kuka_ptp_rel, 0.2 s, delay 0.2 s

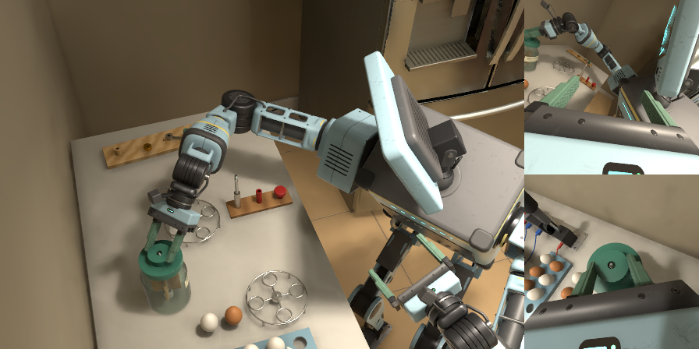R joints -37 104 85 100 -98 58 21, 622 -449 198, 72 9 -69, 12 -99 -1, 54. L joints 95 12 -14 105 -60 86 0, 409 44 368, -40 -91 -7, -86 35 36, 110. Torso joints 304. Base. Camera 1109 263 1372, -52 -42 -74, -62 79 -1

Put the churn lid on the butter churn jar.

R: PTP_REL {A1 -0.36, A2 -0.20, A3 -0.45, A4 0.26, A5 -0.36, A6 -0.76, A7 0.22}
R: GRIP(43.6)
